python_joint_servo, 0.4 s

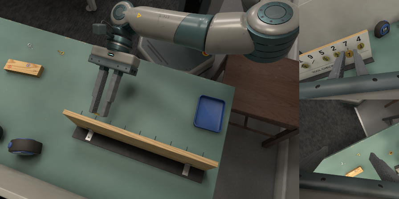R joints 112 5 -92 68 -69 97 -116, 642 49 220, 0 0 -100, 0 100 0, 128. L joints 98 52 -111 115 23 -91 -85, 724 431 92, 74 53 -40, 50 -84 -19, 24. Torso joints 565. Camera 724 662 620, -23 -31 -92, -82 58 1
right.servo_j([1.956, 0.087, -1.613, 1.185, -1.209, 1.701, -2.027])
right.gripper.move(0.128)
left.servo_j([1.706, 0.910, -1.936, 2.015, 0.401, -1.597, -1.486])
left.gripper.move(0.024)
torso.move(0.565)

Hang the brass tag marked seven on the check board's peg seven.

left.servo_j([1.701, 0.911, -1.936, 1.981, 0.397, -1.565, -1.497])
left.gripper.move(0.022)
